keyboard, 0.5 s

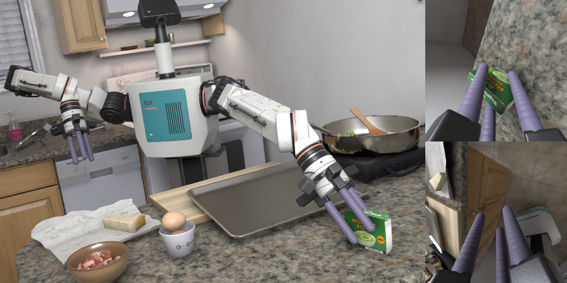R -450 303 1379, 19 90 -40, -98 22 3, 40. L 240 384 801, 40 73 -55, -78 59 21, 44. Camera 424, -3 21 98, 99 13 0

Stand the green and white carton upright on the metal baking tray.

L> d2 f1 w1 x9
